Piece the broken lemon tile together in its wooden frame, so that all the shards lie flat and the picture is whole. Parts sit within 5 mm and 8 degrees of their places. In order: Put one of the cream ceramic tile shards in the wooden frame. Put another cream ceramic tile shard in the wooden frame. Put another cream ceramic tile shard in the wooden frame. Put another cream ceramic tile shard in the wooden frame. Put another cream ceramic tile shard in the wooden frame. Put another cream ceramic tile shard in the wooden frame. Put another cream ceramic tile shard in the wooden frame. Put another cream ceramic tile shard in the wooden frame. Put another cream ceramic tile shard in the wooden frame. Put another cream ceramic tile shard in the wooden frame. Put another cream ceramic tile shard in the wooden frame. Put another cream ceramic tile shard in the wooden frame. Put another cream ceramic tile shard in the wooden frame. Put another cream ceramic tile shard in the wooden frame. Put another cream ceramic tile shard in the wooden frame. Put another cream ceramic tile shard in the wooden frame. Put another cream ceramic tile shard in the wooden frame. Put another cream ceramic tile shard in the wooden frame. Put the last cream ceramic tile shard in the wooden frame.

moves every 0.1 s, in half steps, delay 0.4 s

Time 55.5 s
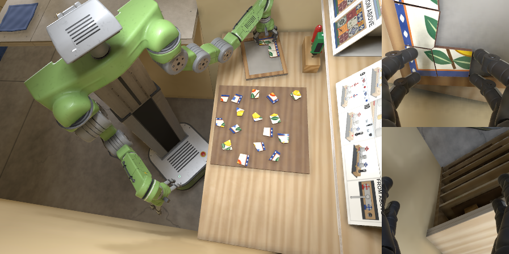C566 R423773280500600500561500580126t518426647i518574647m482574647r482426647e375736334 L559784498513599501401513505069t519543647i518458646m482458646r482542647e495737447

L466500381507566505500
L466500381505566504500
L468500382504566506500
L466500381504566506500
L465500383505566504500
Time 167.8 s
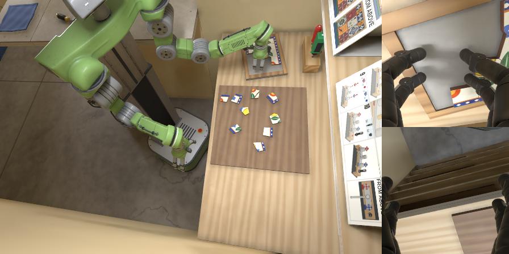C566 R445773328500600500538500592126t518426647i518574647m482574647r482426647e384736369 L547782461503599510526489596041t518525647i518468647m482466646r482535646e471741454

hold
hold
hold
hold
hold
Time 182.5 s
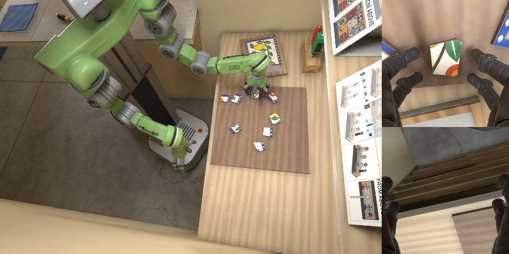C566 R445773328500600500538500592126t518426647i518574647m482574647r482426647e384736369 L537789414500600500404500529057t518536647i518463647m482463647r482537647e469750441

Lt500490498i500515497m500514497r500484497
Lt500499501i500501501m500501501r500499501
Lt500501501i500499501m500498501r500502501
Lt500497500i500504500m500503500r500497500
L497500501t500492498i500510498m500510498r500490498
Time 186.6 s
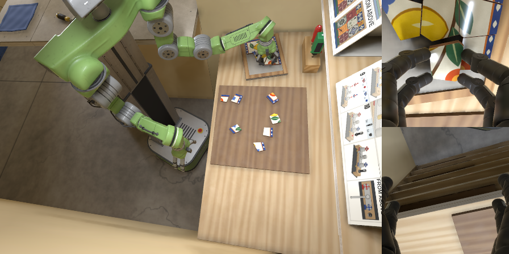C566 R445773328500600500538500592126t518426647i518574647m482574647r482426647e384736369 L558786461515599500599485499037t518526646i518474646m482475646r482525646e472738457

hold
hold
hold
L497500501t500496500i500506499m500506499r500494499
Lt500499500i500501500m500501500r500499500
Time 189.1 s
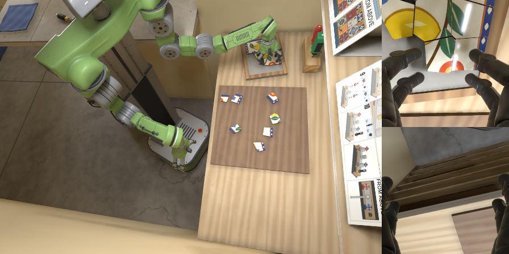C566 R445773328500600500538500592126t518426647i518574647m482574647r482426647e384736369 L560784461515599501599485502059t518537646i518462646m482463646r482537646e475737457

L493498395496476509500
L493498395497474507500
L492498397497474507500
L492498401497476507500
L493496408498478506500
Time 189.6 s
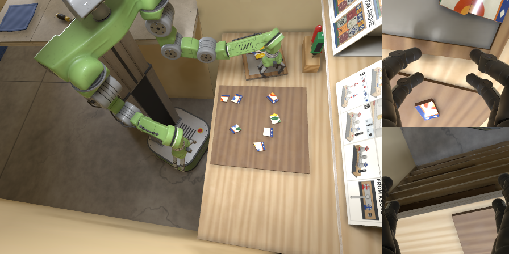C566 R445773328500600500538500592126t518426647i518574647m482574647r482426647e384736369 L559782437508600501597492522059t518538646i518462646m482462646r482537646e478735449

L495498426498482504500
L496498448498488504500
L496498474
L497498492498498499500
L497498501
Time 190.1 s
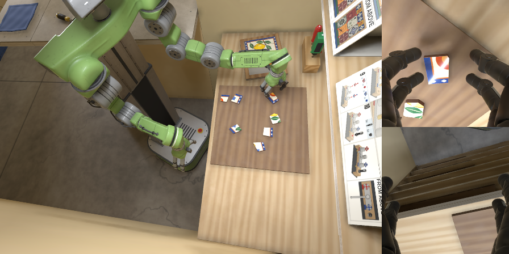C566 R445773328500600500538500592126t518426647i518574647m482574647r482426647e384736369 L558782410501600501590498544059t518538646i518462646m482462646r482537646e485732437

hold
hold
hold
L499522502t500495500i500505500m500505500r500495500
L499544502
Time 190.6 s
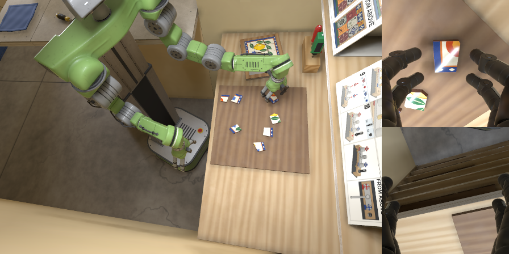C566 R445773328500600500538500592126t518426647i518574647m482574647r482426647e384736369 L558782405500600500588500547059t518538646i518462646m482462646r482537646e486731433

L499542502t500495500i500505500
L499524502t500497500i500505500m500505500r500495500
L497510501t500499500i500501500m500501500r500499500
L497502501500500500500
hold
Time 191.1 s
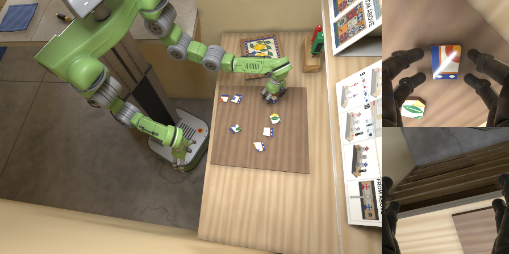C566 R445773328500600500538500592126t518426647i518574647m482574647r482426647e384736369 L558788405500600500588500547052t518533646i518466646m482466646r482534646e486733434

hold
L497500501t500498500i500502500m500502500r500498500
Lt500495500i500504500m500504500r500496500
hold
Lt500495500i500504500m500504500r500496500
Lt500495500i500504500m500504500r500496500
Lt500500501i500504500m500504500r500496500
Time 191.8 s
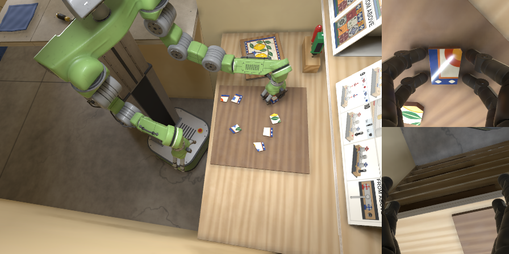C566 R445773328500600500538500592126t518426647i518574647m482574647r482426647e384736369 L558790405500600500588500547047t518532646i518468646m482468646r482532646e486734434

Lt500501500i500499500m500504500r500496500
Li500499500m500499500r500496500
Lt500495498i500504499m500503499
Lt500491498i500510498m500509498r500492498
Lt500489497i500515496m500515496r500487496
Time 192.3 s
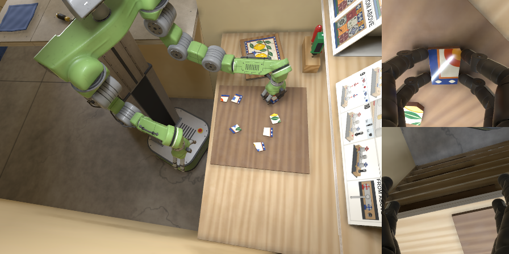C566 R445773328500600500538500592126t518426647i518574647m482574647r482426647e384736369 L558790405500600500588500547039t518526647i518472647m482473646r482526646e486734434

L497498501r500487496
L497486501
L498472504500498500500
L505462524500484500500
L513458551503466499500
L521470578504448500500
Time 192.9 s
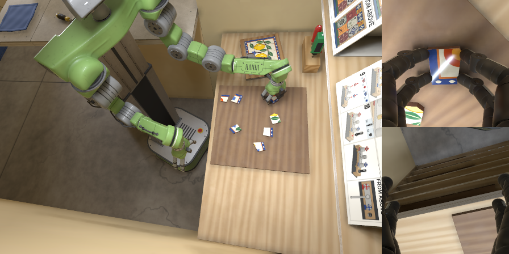C566 R445773328500600500538500592126t518426647i518574647m482574647r482426647e384736369 L558790405500600500588500547037t518525646i518472646m482474646r482524646e486734434

L525488595504434500500
L527498605505428498500
L527500605506428496500
L525500600506432496500
L524500593506436496500
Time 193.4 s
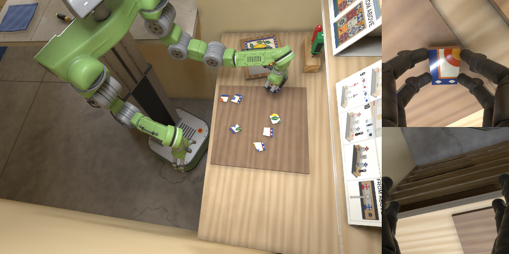C566 R445773328500600500538500592126t518426647i518574647m482574647r482426647e384736369 L561782418500600502570499572037t518525646i518472646m482474646r482524646e488732437

L518506575505448498500
L513512556503462497500
L505508530503478497500
hold
L497498501
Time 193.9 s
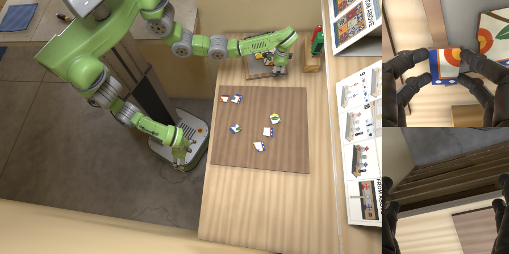C566 R445773328500600500538500592126t518426647i518574647m482574647r482426647e384736369 L569783445500600507513494599037t518525646i518472646m482474646r482524646e492733448

hold
L496498498
L496500500500502500500
L495504502500504500500
L496508500
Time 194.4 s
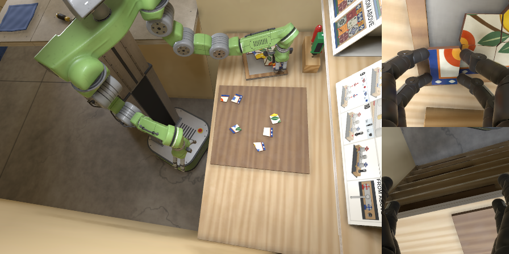C566 R445773328500600500538500592126t518426647i518574647m482574647r482426647e384736369 L570785451500600508499492600037t518525646i518472646m482474646r482524646e494733450

L496510498
L496506498
L496502500500502500500
hold
L496498500
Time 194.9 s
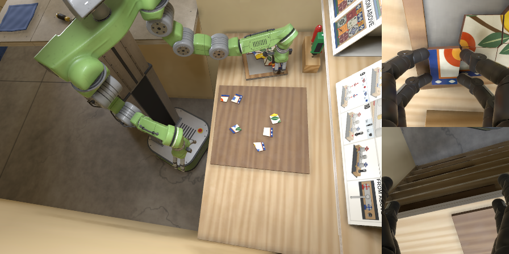C566 R445773328500600500538500592126t518426647i518574647m482574647r482426647e384736369 L570786451500600508501492600037t518525646i518472646m482474646r482524646e493734451

hold
hold
hold
L498500499t500495499i500508499m500507499r500493499
Lt500499500i500501500m500501500r500499500
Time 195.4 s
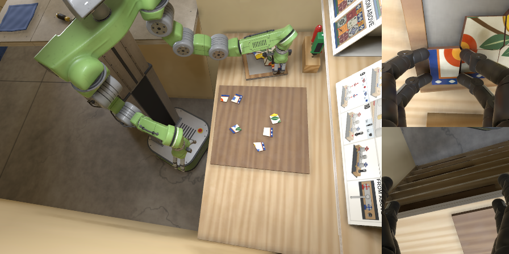C566 R445773328500600500538500592126t518426647i518574647m482574647r482426647e384736369 L569787451500600508502492600037t518525646i518472646m482474646r482524646e493735451

Lt500501500i500499500m500499500r500501500
L497498501t500501500i500498500m500498500r500501500
L497496501t500502500i500498500m500498500r500502500
L497494501t500502500i500497500m500497500r500502500
L498496506500494500500t500508500i500493500m500493500r500508500
L498498510500488500500i500495500
L498498510m500495500r500506500
L499498508r500503500
hold
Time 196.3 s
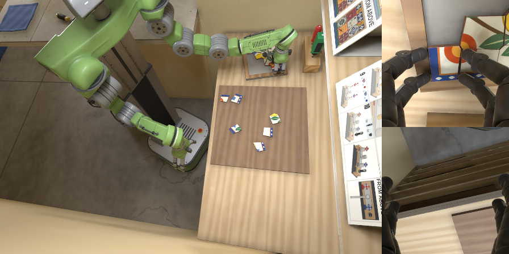C566 R445773328500600500538500592126t518426647i518574647m482574647r482426647e384736369 L569787451500600508502492600042t518528647i518470646m482472646r482527647e493734451

L497498501
hold
hold
L496484498t500504500i500496500m500496500r500504500
L493472497500502500500
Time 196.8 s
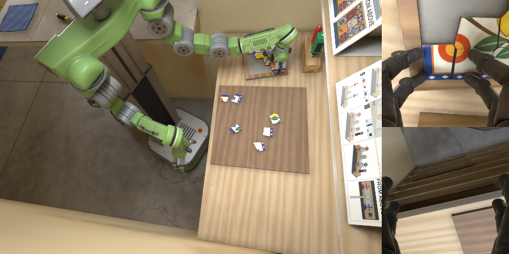C566 R445773328500600500538500592126t518426647i518574647m482574647r482426647e384736369 L569787453499600508497492600054t518535647i518465646m482465646r482534646e493734452

L471474486500516500500r500504500
L445484472499532502500
L418492457498546504500
L402496445498558506500
L394498442498564506500
L396498443498564506500
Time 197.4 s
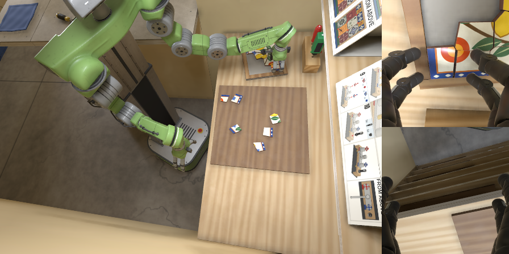C566 R445773328500600500538500592126t518426647i518574647m482574647r482426647e384736369 L566783451500600508505492600061t518538647i518462646m482462646r482538646e491734451

L396500443497564507500
L399502442497564507500
L412502432498564506500
L426500419498564506500
L438500406496564505500
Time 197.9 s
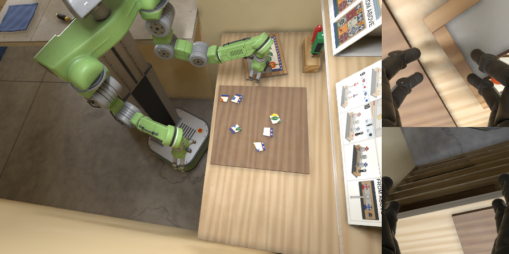C566 R445773328500600500538500592126t518426647i518574647m482574647r482426647e384736369 L540782436501600506557494582061t518539647i518461646m482462646r482539646e469740448

L445500400496564505500
L439500409497566503500
L428500428497564503500
L418500483497562503500
L415500531495558502500
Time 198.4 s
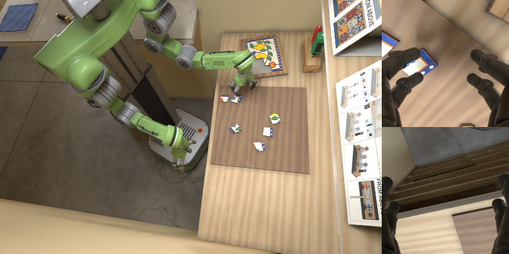C566 R445773328500600500538500592126t518426647i518574647m482574647r482426647e384736369 L519782414501600503593498536061t518539647i518461646m482462646r482539646e453740446

L428498546496546500500
L449498537497532501500
L474502521501518503500
hold
hold
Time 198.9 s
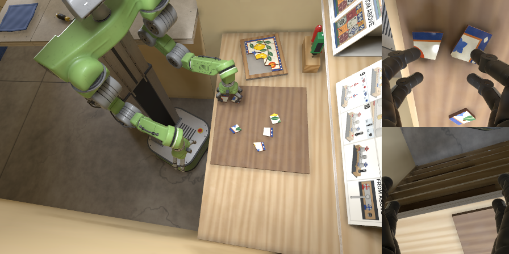C566 R445773328500600500538500592126t518426647i518574647m482574647r482426647e384736369 L500782407501600500598499480061t518539647i518461646m482462646r482539646e441739449

L500500500
hold
hold
L497500503
L498500506
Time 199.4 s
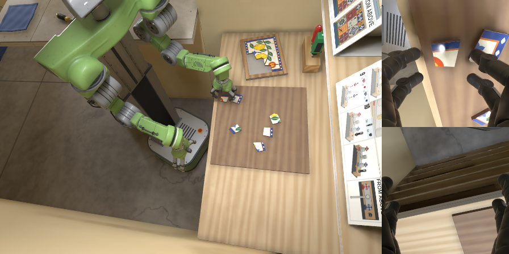C566 R445773328500600500538500592126t518426647i518574647m482574647r482426647e384736369 L495782410500600500595500469061t518539647i518461646m482462646r482539646e434739454

L498500504
hold
hold
hold
L498522499t500495500i500505500m500505500r500495500
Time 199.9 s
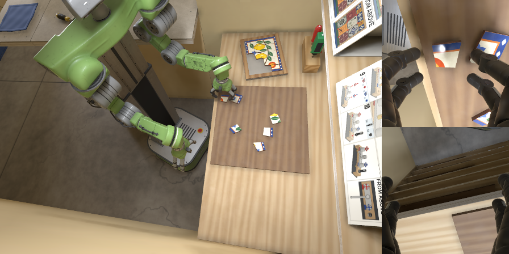C566 R445773328500600500538500592126t518426647i518574647m482574647r482426647e384736369 L495782411500600500595500469061t518539647i518461646m482462646r482539646e434739454

L498544499
L500540500498500499500r500495500
L499526502t500496500i500505500m500505500r500494500
Lt500499500i500501500m500501500r500499500
L497502501
hold
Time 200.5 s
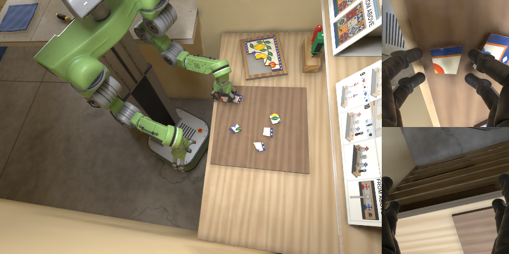C566 R445773328500600500538500592126t518426647i518574647m482574647r482426647e384736369 L495788411500600501595501469054t518534647i518465646m482465646r482535647e434741454

Li500499501
Lt500497500i500502501m500502501r500498501
Lt500495500i500504500m500504500r500495500
L497500501t500495500i500505500m500505500
Lt500495500i500505500m500505500r500494500
Lt500495500i500505500m500505500r500495500
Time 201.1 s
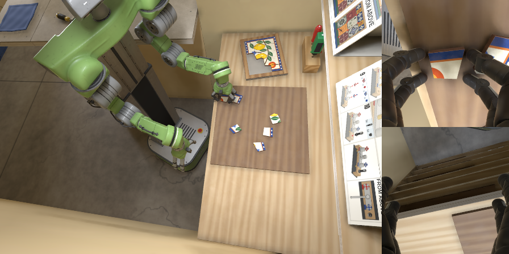C566 R445773328500600500538500592126t518426647i518574647m482574647r482426647e384736369 L495790411500600500595500469050t518533647i518467646m482467646r482533646e433743455

Lt500500499i500500501m500505500r500495500
Lt500501500m500505500r500495500
Lm500505500r500495500
Lm500505500r500495500
L499498502t500498499i500504499m500502499r500497499
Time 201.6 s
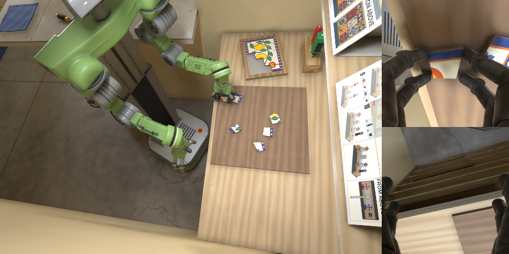C566 R445773328500600500538500592126t518426647i518574647m482574647r482426647e384736369 L495790411500600500595500469041t518527647i518470647m482474647r482526647e433743455

L499488502t500494499i500509498m500507498r500492498
L503474499500496500500t500491498i500513497m500512496r500488496
L516462487500478500500t500493498i500510498m500510497r500490497
L532460475501456498500
L551474463499434497500i500510497r500490497
L560490460499418497500t500493498i500512497m500511496r500489496
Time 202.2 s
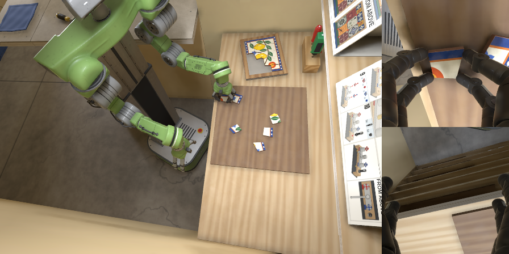C566 R445773328500600500538500592126t518426647i518574647m482574647r482426647e384736369 L495789411500600500595500469040t518528647i518471647m482477646r482523647e434742454

L564496482499412497500t500492498i500513497m500513496r500487496
L560498512497412497500t500491498
L548498544495412496500e519508502
L539498567497412497500e507504514
L533498575497412497500i500513497
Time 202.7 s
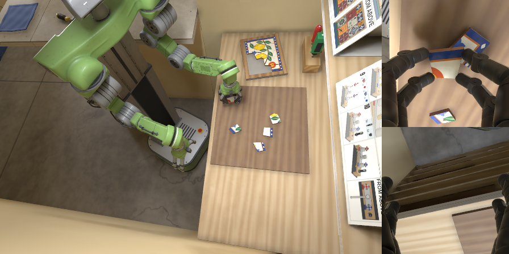C566 R445773328500600500538500592126t518426647i518574647m482574647r482426647e384736369 L507782403501600500597499524039t518527646i518472646m482478646r482522646e448742445

L533498575496412498500e507508514
L532498572496412498500e507504514
L532500572496412498500e508506512
L542500566497412497500
L555498556497410497500
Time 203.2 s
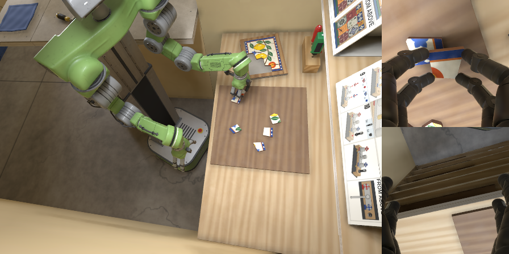C566 R445773328500600500538500592126t518426647i518574647m482574647r482426647e384736369 L519782416503600499554499584039t518527646i518472646m482478646r482522646e450744447

L564498549496410498500
L567498546494412498500
L567498546494414498500
L567498546494414498500
L564498544494416498500
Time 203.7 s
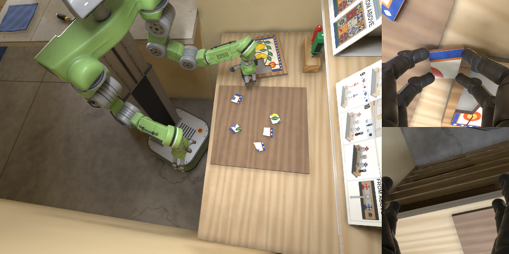C566 R445773328500600500538500592126t518426647i518574647m482574647r482426647e384736369 L530782434506600499473503596039t518527646i518472646m482478646r482522646e456747449

L559500540495420496500
L546506530495436496500
L533512520497456497500
L515508511499478497500
hold
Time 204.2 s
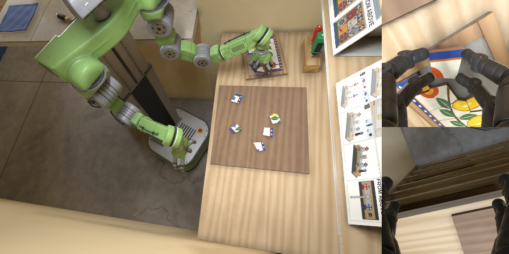C566 R445773328500600500538500592126t518426647i518574647m482574647r482426647e384736369 L549782446507600499411507545039t518527646i518472646m482478646r482522646e473748452

Lt500493498i500511497m500510497r500489496
Lt500494499i500509498m500508498r500491498
L498498499500500500500
hold
L498504499t500494498r500490497
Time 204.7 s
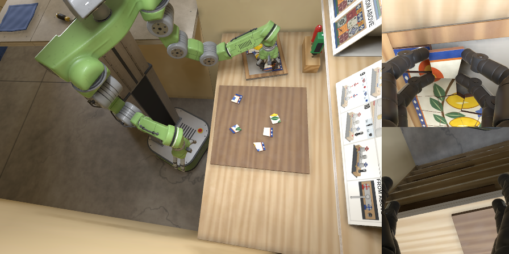C566 R445773328500600500538500592126t518426647i518574647m482574647r482426647e384736369 L557785452509600499401509511039t518527646i518472646m482478646r482522646e479749453

L496514498
L496514498501498498500
L498506499
hold
L499498502
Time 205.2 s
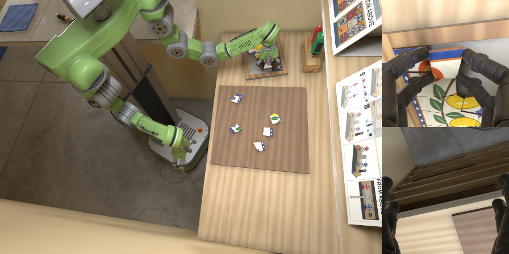C566 R445773328500600500538500592126t518426647i518574647m482574647r482426647e384736369 L557785452509600499401509511040t518527647i518472646m482478646r482522647e479749453

hold
hold
hold
hold
L496498498
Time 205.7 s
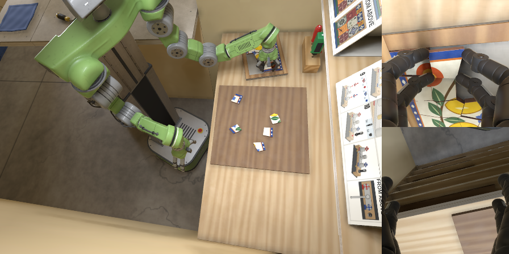C566 R445773328500600500538500592126t518426647i518574647m482574647r482426647e384736369 L557787452509600500401509510040t518527646i518472646m482478646r482522647e478750453

L497498497
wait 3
L497496501
hold
hold
L497498501
hold
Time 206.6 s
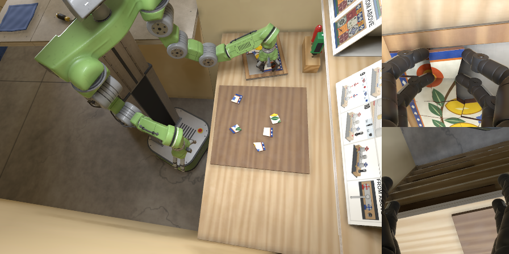C566 R445773328500600500538500592126t518426647i518574647m482574647r482426647e384736369 L557787451509600500401509510040t518527646i518472646m482478646r482522647e478750453

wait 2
Lt500497499i500505499m500504499r500495499
L498500499t500501500i500501500m500501500r500499500
Li500499500m500499500r500501500
L497498501t500501500i500498500m500498500r500502500
L496496500t500502500i500498500m500498500r500502500
L497494501t500503500i500497500m500497500r500503500
L498484499t500508500i500492500m500489500r500512500
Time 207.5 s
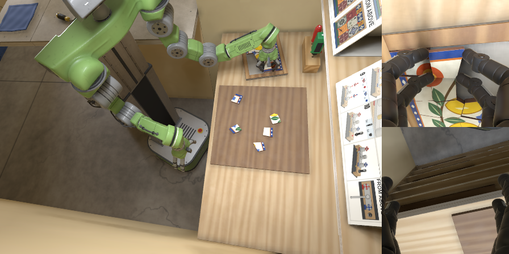C566 R445773328500600500538500592126t518426647i518574647m482574647r482426647e384736369 L557787451509600500401509510042t518529646i518471647m482477647r482523647e478750453

L498474495500504500500t500509500i500491500m500486500r500514500
L497474477502524501500t500506500i500494500m500489500
L497482455504548502500
L498490432506570502500
L498496417507584503500
